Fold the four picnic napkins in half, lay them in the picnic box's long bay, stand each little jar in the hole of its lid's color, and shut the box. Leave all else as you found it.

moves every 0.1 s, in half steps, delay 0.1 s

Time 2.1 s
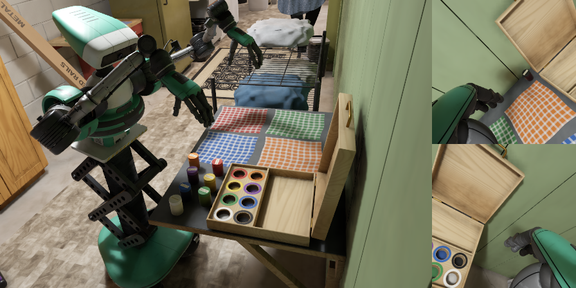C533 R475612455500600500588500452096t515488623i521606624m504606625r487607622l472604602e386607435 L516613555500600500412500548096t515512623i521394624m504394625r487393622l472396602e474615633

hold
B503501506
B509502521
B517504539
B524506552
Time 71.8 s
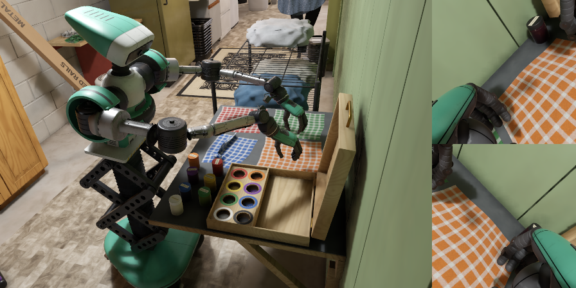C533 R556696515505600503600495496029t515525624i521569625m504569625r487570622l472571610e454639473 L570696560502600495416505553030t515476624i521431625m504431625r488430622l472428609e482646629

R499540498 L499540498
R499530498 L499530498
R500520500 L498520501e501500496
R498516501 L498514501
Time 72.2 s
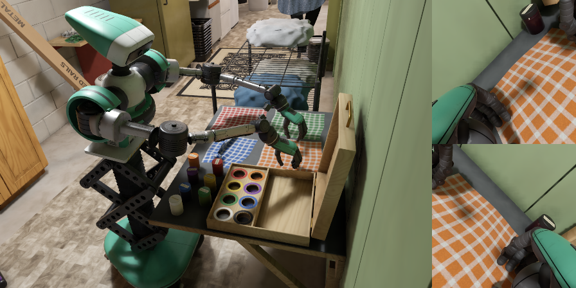C533 R556705514505600503600496496029t515525624i521569625m504569625r487570622l472571610e454643475 L570705560502600494416505553030t515476624i521431625m504431625r488430622l472428609e481649627

R498512501 L500510500
R498512501 L498514501
R500508500 L500508500
R500506500 L501508502
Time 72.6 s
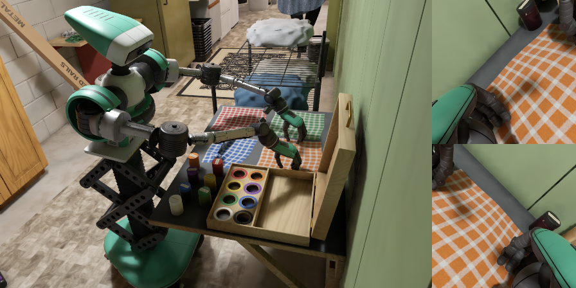C533 R556708514505600503600495496029t515525624i521569625m504569625r487570622l472571610e454644476 L570707560502600494416505553030t515476624i521431625m504431625r488430622l472428609e481649626

hold
R502506499
R502506499500502500500 Lt500500501
hold
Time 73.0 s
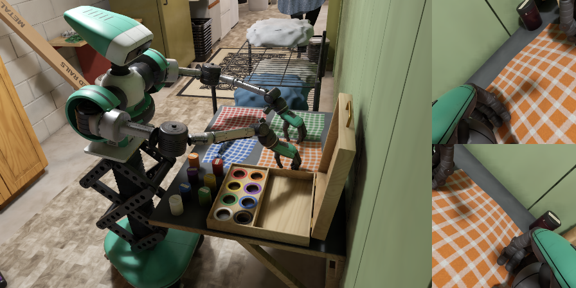C533 R556708515505600503600495497029t514525624i521569625m504569625r487570622l472571610e454644477 L570707560502600494416505553030t515476624i521431625m504431625r488430622l472428609e481649626

Rt501499501
Ri500499500r500498500l500499500 Lt500499500r500502500l500502500
R504506499t501504500i500497500m500499500r500493500l500494500 L502508501i500501500m500501500r500501500l500501500
Rt501502500m500498500r500498500l500498500 L504508499t500497500i500502500m500503500r500502500l500502500
R506506498t501505499r500496500l500495499 Lt500495499i500501500m500501500r500505500l500505500
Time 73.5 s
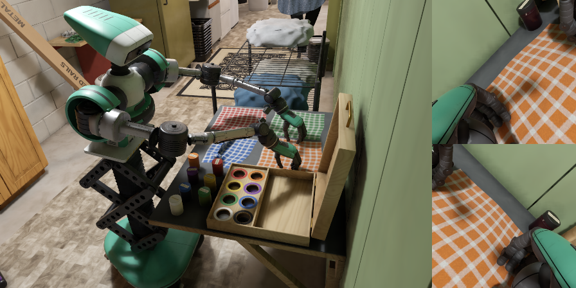C533 R556708514505600503600495496028t514525625i521568625m504569625r487567622l472570610e454644477 L570707560502600494416505553030t515476625i521431625m504431625r488431622l472429609e481649626

R506508498499500498500t501503500i500498500m500498500r500501500l500500499 L506508498499500498500t500490498i500503499m500501499
R506508498t501505499m500499500r500496500l500496500 Lt501485497i500505499m500502499r500504500l500504500
R506508498t501510498i500496499m500498499r500496500 L508508498t501487497i500504499
R508508498t501503500i500499500m501500500r500498500l501499500 L508506498t501489497i500504499m500503499
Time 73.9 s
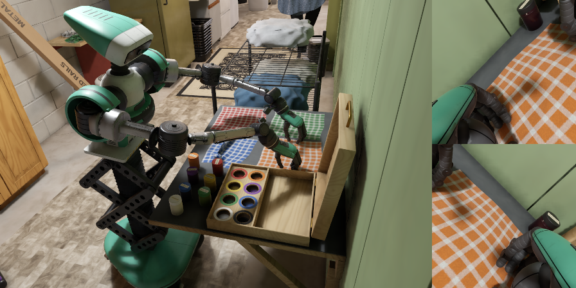C533 R556707514505600503600495496026t514524625i521566626m504566625r487565622l472566609e454644477 L570707560503600495416505553022t515471624i521435624m504433625r488436622l472434609e482649625

R508508498499500498500t501508499i500498500m500499500r500498500l501498500 L508504498t500495499i500502500m500502500r500501500l500501500
R508508498t500501500m500499501r500501500l500501500 L506502498t500494499i500503500m500502500
Rt500506499i500499500m499500500r500498500l500498500 L506500498499500498500t500495499i500503500m500502500r500502500l500502500
R505508496t501511498i500497499m500498499r500498500l500498500 L506502498t500494498i500503499m500502500r500503500l500502500
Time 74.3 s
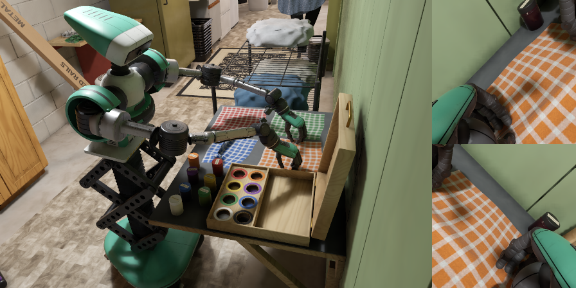C533 R557707514506600503600494496026t515523625i521563625m504565625r487562622l473564609e454644478 L571708559503600494416505553010t516462622i521438624m504436624r488437622l472435609e482649624

R505508496499500498500t500505499i500498500m500496500r500499500l500499500 L506502498t500496499i500503500m500503500r500503500l500503500
Rt501509499i500498500m500498500r500498500l500498500 Lt500497499i500502500
R504508499t501513497i500496499m500498499r500498500l500498500 Li500502500m500502500r500502500l500502500
Rt501518496i499493498m500497499r500497500l500497500 Lt500498500i500502500m500502500r500502500l500502500
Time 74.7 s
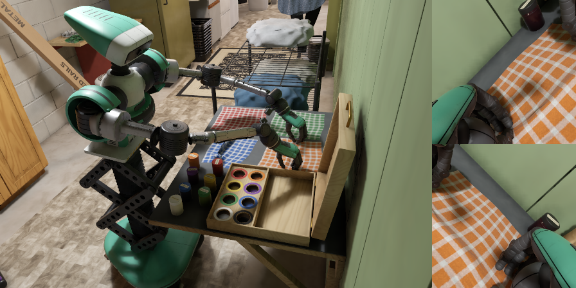C533 R558707514506600503600494496021t515525625i521561625m504562625r487560622l472562609e454644478 L572708559504600494416506553001t516456620i521442624m504439624r488440622l472438609e482650624

Rt500501500i500501501m500499501r500502500l500502500
Rt500501500i500502501m500500501r500498500l500499500 Ll500502500
Rt500504499i500498500m500499500r500497500l500497500 Lt499501501m500501500r500502500
Rt500509498i500493498m500497499 Lt499503501i500499500l500502500
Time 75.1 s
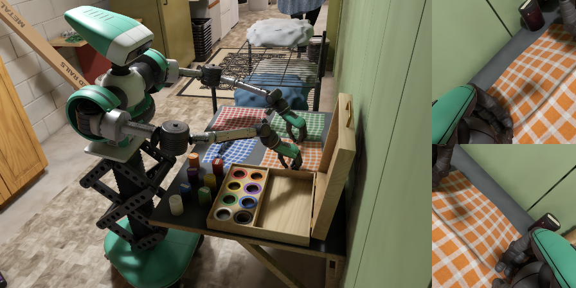C533 R558708514506600503600494496010t516535623i521559625m504561625r487559622l472561609e454644479 L572708559504600494416506553000t517455621i521443624m504441624r488442622l472440609e482650624

R499502498i500494498 L500498500t499505502m500500501
R501496498501500502500t500505499i500498499r500499500l500498500 L500494500t499505502i500498501r500501500
R499490498t500501500l500499500 L500490500501500502500t499504502
R500486500501500502500t499497501i500503501m500501500r500502500l500503500 L502486499t499505501r500498500l500498500
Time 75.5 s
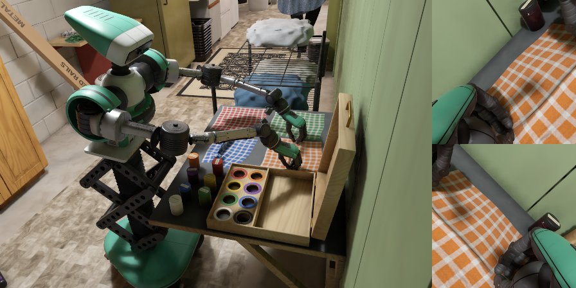C533 R558708514506600503600494496000t516541622i521554624m504558624r487555622l472557609e454644479 L572708559503600494416506553003t516459623i521442624m504441625r488444622l472442609e482649624

R500488500t499490502i500509502m500505501r500508500l500507500 L501486498501500502500t499508501i500496500m500496500r500493500l500493500
R500492500501500502500t499489502i500509502m500506501 Lt500508501i500496500r500492500l500493500
Rr500507500l500507500 Ll501494500
Rt500497501i500501500m501500500r500502500l500503500 Lt500502500m500499500r500498500l501498500
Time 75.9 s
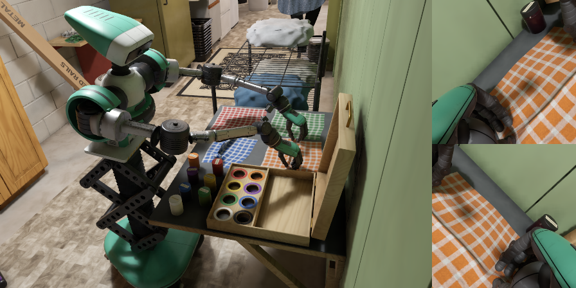C533 R558706514505600503600495496013t515534623i521561625m504562625r487561622l472562609e455643479 L572705559502600495416505553014t515467624i521438625m504438625r488439622l472437609e482648624

Rt500496501i500504500m500503500r500504500l500505500 Lt500504500i500497500m500497500r500497500l500496500
Lt500503500r500497500l500497500
Ri500503500
hold
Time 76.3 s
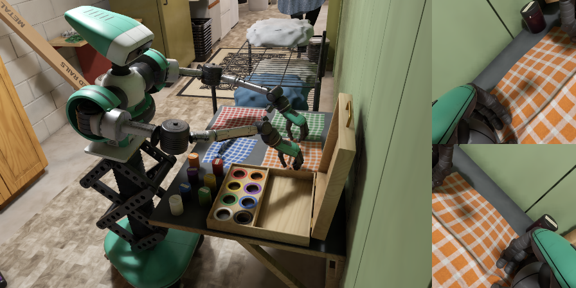C533 R558706514504600503600496496022t515528625i521566626m504565625r487566622l472568609e455643479 L572705559502600495416505553021t515471624i521435625m504435625r488435622l472432609e482648624

hold
Ri500499500m500499500r500499500 Lt500501500i500499500l500499500
Rt500497500i500503500m500503500r500503500l500503500 Lt500503500i500497500m500498500r500498500l500497500
L501498502
Lm500498500r500498500
hold
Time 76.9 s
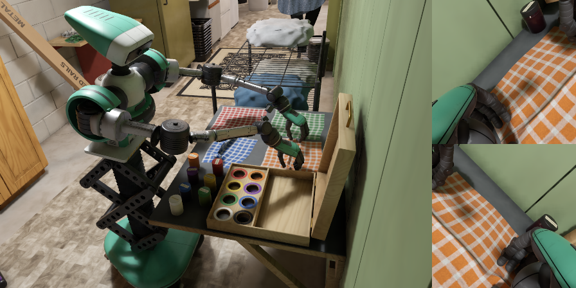C533 R558706514504600503600496496028t514525625i521569625m504569625r487569622l472571609e455643479 L572705559502600495416505553027t515474624i521432625m504432625r488432622l473429609e482648624

hold
Ri500499500m500499500r500499500 Lt500501500i500499500m500499500r500499500l500499500
Rt501497500i500503500m500503500r500503500l500503500 Lt500503500i500498500m500497500r500497500l500498500
Ll500498500
hold
Rt500500499i500499500m500499500r500499500l501500500 Li500499500l500499500
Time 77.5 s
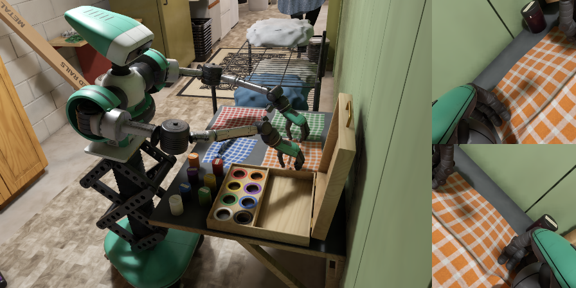C533 R558706514504600503600496496035t515522625i521572625m504572625r487572622l472574609e455643479 L572705559502600495416505553033t515477624i521430625m504429625r488428622l473427609e482648624

Rt500497500i500503500m500503500r500503500l501503500 Lt500503500i500497500m500498500r500498500l500497500
Rt500497500
Lt500502500
Rt500499500i500499500m500499500r501500500l499500500 Lm500499500
R499500498t500498500i500501500m500501500r500501500l500502500 L500502500t500501500i500499500m500498500r500499500l500499500
R499504498 L500504500
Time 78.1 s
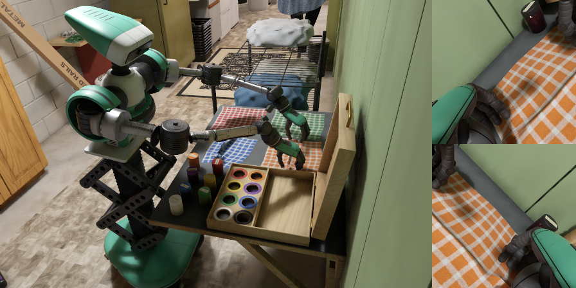C533 R558706514504600503600496496040t515519625i521574626m504575625r487575622l473577609e455643479 L572705559502600495416505553038t515480624i521427625m504427625r488427622l473424609e482648624

R500506500 L498506501m500499500r500499500
R498510501 L498508501
R498510501 L500510500
R498508501 L500510500
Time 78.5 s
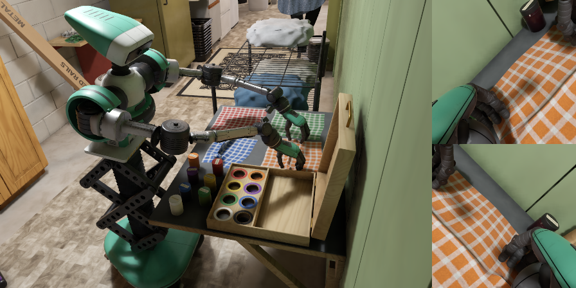C533 R558707514504600504600496496042t515518625i521575626m504576625r487576622l473579609e455644479 L572707559502600495416505553040t514480624i521426625m504425625r487426622l472424609e482649624

R500506500
hold
R500506500
Lt501501500
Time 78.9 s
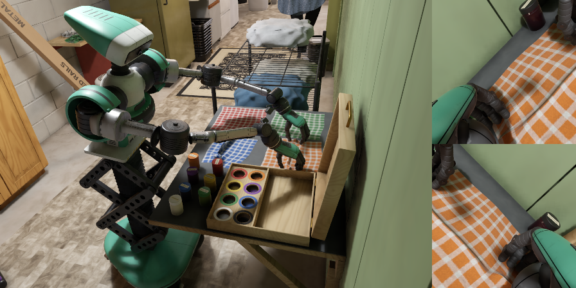C533 R558708514504600504600496496042t515518624i521575626m504576625r487576622l473579609e455644480 L572707559502600495416505553039t515480624i521426625m504425625r487425622l472424609e482649623

Rt500501500i500499500m500499500r500499500 Lr500501500
Rl500499500 Lt501498500i500501500m500501500r500505500l500505500
R502506499l500501500 L502504499t501493500i500503500m500502500
Rt500503500i500498500r500495500l500495500 Lt501487498i500506499m500503499
R504506499t501508499i500496499m500498499r500494500l500493500 L503504497t501485497i500507499m500504499r500502500l500502500
R506506498t500501500i500499500m500499500r500497500l500496500 L505504496t501487497i500506499m500504499r500503500l500503500
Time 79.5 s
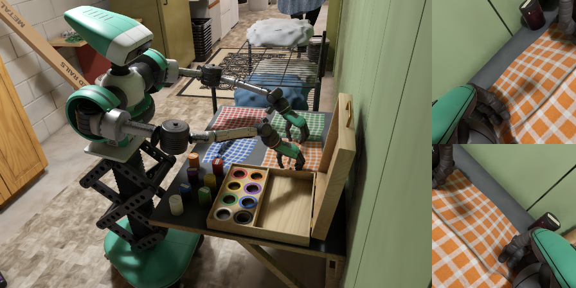C533 R558708514504600503600496496041t515518624i521574625m504575625r487573622l473576609e455644480 L572708559502600495416504553029t515473623i521430625m504428625r487430622l472428609e482649623

R506506500499500498500t501506499i500498500m500498500r500497500l500496500 Li500504500m500504500r500503500l500503500
Rt500501500m500498500r500501500l500500499 L504500499i500503500m500503500r500503500l500503500
R504506499t500504500i500499500m501500500r500498500l500497500 L504502499t500499501m500503500r500503500l500503500
R506506498t501510499i500497500m500499500r500498500 Lt500500501r500503500l500503500
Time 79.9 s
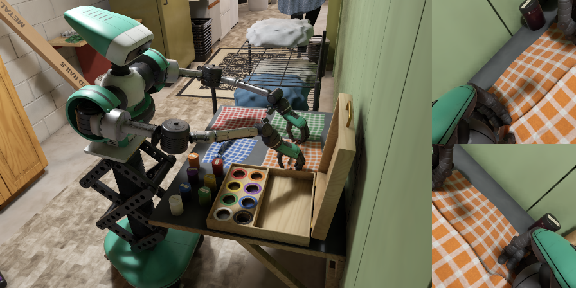C533 R559708514505600503600496496040t515517624i521571625m504572625r487570622l473572609e455644481 L573708559502600495416505553015t516464621i521436624m504432624r488434622l472432609e483650622

Rt500503500i500499500m500500501r500498500l500499500 L504502499t499502501r500503500l500503500
R506508498t501508499i500498500m500499500r500498500l500498500 L504502499m500501500r500503500l500503500
Rt500502500i500498500m500498500r500499500l500499500 L504502499t499503501
R506506498i500496500m500494500r500499500 L504502499t500498500i500502500m500502500
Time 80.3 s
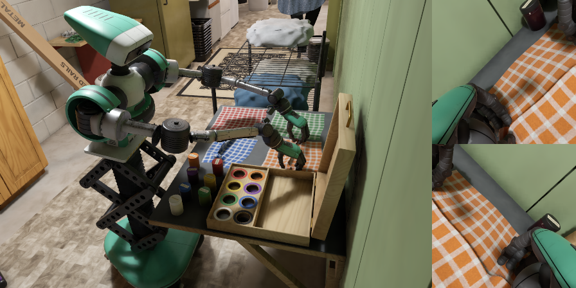C533 R559708514505600503600496496039t515516625i521569625m504572625r487567622l473569609e455644482 L573708558502600495416505553014t516465622i521436624m504434624r488438622l472436609e483650621

R506506498t500503500m500495500r500499500l500499500 L504502499499500498500t500497500i500503500
R506508498499500498500t500503500i500497500m500495500r500498500l500498500 L504504499t500494499i500504500m500503500r500501500l500501500
R506508498t500509499m500500499r500495500l500495500 L504504499t500494498i500504499r500502500l500502500
R506508498t501514498i500497499m500499499 L505502496t500493498i500504499m500503500l500502500
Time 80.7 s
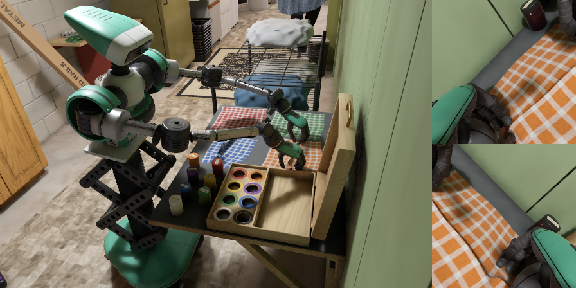C533 R560707514505600503600495496036t515514625i521565625m504566625r487566622l472568609e455644483 L574708558503600494416506553009t516462622i521439624m504437624r488439622l472437609e483650621

R506508498t500506499i500499500m500499500 Lt500497499r500502500l500502500
Rt500510499i500497499m500497500r500497500l500497500 Lt500500501i500501500r500502500
Rt500502500i500500501m500499500r500502500l500502500 L502502499t500503501l500502500
Rt500506500i500499500r500499500l500499500 Lt500504502i500499501
Rt500512499i500497500m500499500r500498500l500498500 Lt500505502i500498501m500500501r500501500
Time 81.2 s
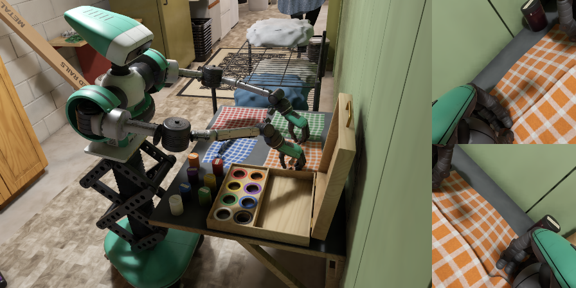C533 R560708514505600503600495496031t515518624i521563625m504564625r487562622l472564609e455644484 L574708558503600494416506553004t516460622i521441624m504439624r488442622l472440609e483650620

Rt500506500i500499500m500500501r500499500l500499500 Lt500505502
Rt500512498i500497499m500498500r500497500l500497500 Lr500502500l500501500
Rt500506499i500499500m500499500r500501500l500501500 Ll500502500
Rt501512498i500497499r500498500l500498500
Rt500502500i500502501r500503500l500503500 Lt499503501
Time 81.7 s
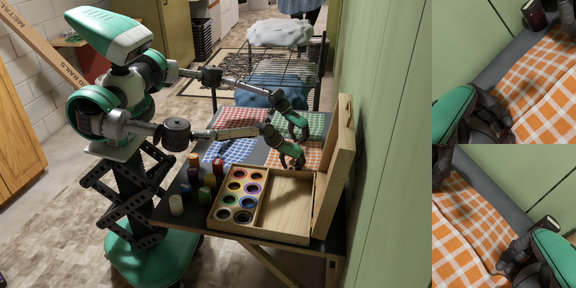C533 R560708514505600503600495496024t515522624i521560625m504563625r487560622l472561609e455644484 L574708558503600494416506553008t516463623i521440625m504439625r488443622l472441609e483650620

Rt500508499i500499500m500499500r500497500l500498500
Rt500502500i500502500m500500501r500502500l500503500
R502506499t500508499i500498499m500498499r500497499l500497500
Rt500505500i500499500m500499500r500501499l501500500 Lt500504501
Rt500509499i500497500m500498499r500497500l500496500
R502504499t501512497i500496499m500498499l500497500
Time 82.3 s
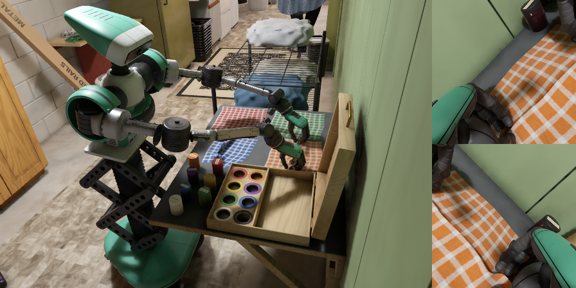C533 R561708514505600503600495496020t515525624i521559625m504562625r487559621l472561609e455644484 L574708558503600494416506553008t516463623i521440625m504439625r488444622l472442609e483650620

Rt500505499i500501500m500499500r500501500l500501500
R502502499t500505499i500499500m500499500r500498500l500498500 Lt499500500i500501500m500501500
Rt499500502i500499501m500498501r500495500l500495500 Lt500495498i500503499m500502499
Ri500498501m500496501
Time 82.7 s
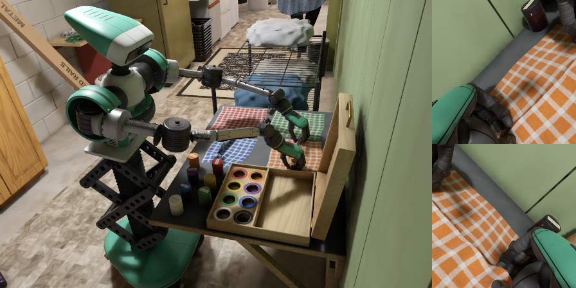C533 R561708513505600503600495496011t515533623i521557624m504560625r487557622l472559609e455645484 L575708558503600494416506553008t516463623i521440625m504439625r488444622l472442609e483650620

R500500500t500502501i500497500r500494500l501494500 Li500503500
Rt500504500i500496500m500495500r500494500l501494500 Lt500497500
Rt500505500i500496500m500494500r500494500
Rt500506500i500496501m500494500 Lr500501500
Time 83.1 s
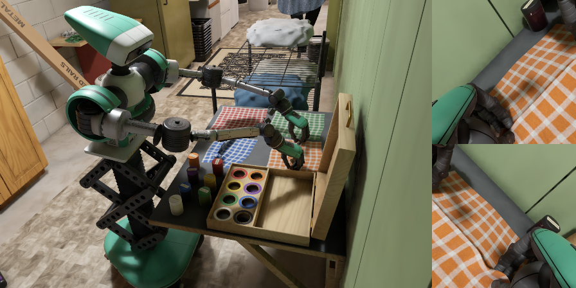C533 R561708514505600503600495496005t515534625i521554625m504555626r487550622l473551610e455644484 L575708558503600494416506553004t516460623i521442625m504440624r488444622l472442609e483650620

Rt500506500i500495500m500494500 Lt500497499i499502499m500502500r500502500l501501500
Rt500507499i500495499m500493499 Li499503499
Rt500508500i500495499m500498499 Lt500497499
Rt500508498m500496498 Ll500501500
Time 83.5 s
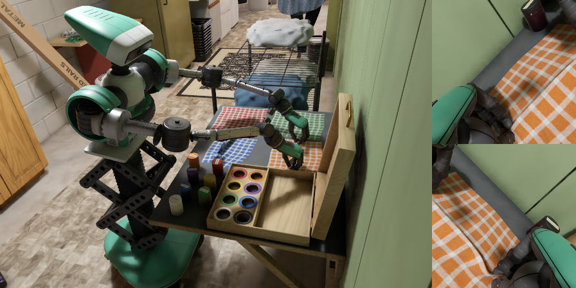C533 R561707514506600503600495496000t515536626i521550626m504551627r487547622l473549609e455644484 L574708558503600494416506553004t516460623i521442625m504441625r488446622l473443609e483650620

Rt501513496i499493498m501495497
Rt501514495i499492497m501494497
Ri499492497
L502502499501500502500
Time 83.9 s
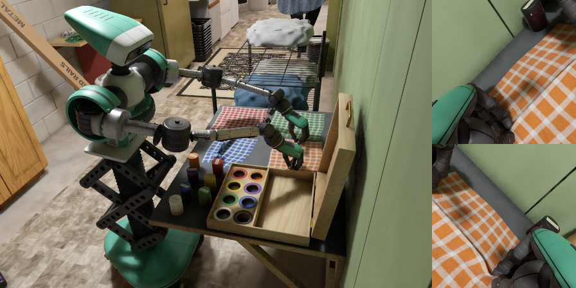C533 R561707514506600503600495496000t515536626i521549625m504551626r487547622l473549609e455644484 L575708558503600494416506553004t516460623i520442625m504441625r488446622l473444609e483650620

R500504500501500502500
L502502499501500502500
Lm500502500
R498504501499500502500 L502502499502500501500t500496499
